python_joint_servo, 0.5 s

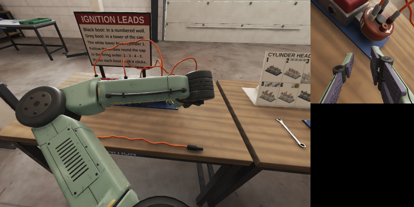R joints -59 106 69 136 -72 -98 56, 686 -19 146, 66 21 -72, 61 -71 35, 31. Torso joints 560. Base. Camera 240 9 498, 76 8 -65, 11 -99 0
arm.servo_j([-1.029, 1.843, 1.197, 2.367, -1.254, -1.708, 0.982])
arm.gripper.move(0.031)
torso.move(0.560)
base.move(0.000, 0.000, 0.000)

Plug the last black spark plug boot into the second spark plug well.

arm.servo_j([-0.935, 1.895, 1.146, 2.317, -1.635, -1.768, 0.640])
